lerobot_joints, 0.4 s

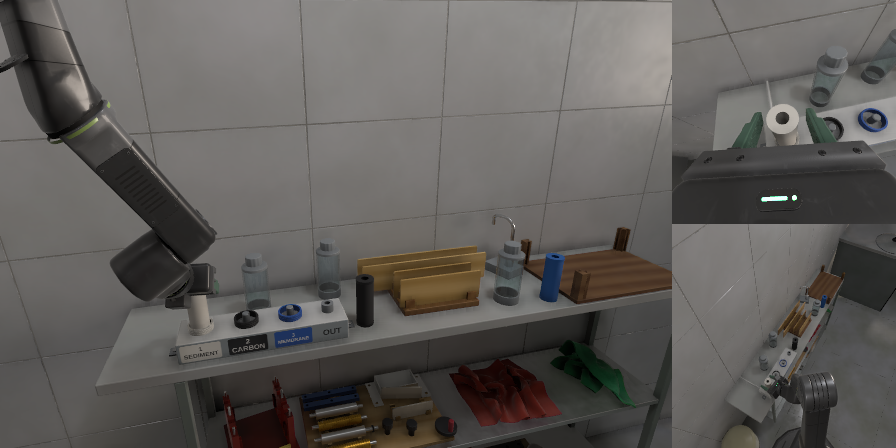R joints 50 33 115 108 36 38, 436 -231 130, 79 -9 -60, -12 -99 0, 62. Torso joints 463. Base. Camera -281 -372 500, 92 -17 -34, -20 -98 -3
{"j1.pos": 50.5, "j2.pos": 33.4, "j3.pos": 115.1, "j4.pos": 108.1, "j5.pos": 35.6, "j6.pos": 38.3, "grip.pos": 56, "t1.pos": 463.4, "forward.pos": 0.0, "left.pos": 0.0, "turn_left.pos": 0.0}

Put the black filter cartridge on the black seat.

{"j1.pos": 49.6, "j2.pos": 24.9, "j3.pos": 111.2, "j4.pos": 93.3, "j5.pos": 30.7, "j6.pos": 59.6, "grip.pos": 56, "t1.pos": 463.3, "forward.pos": 0.0, "left.pos": 0.0, "turn_left.pos": 0.0}
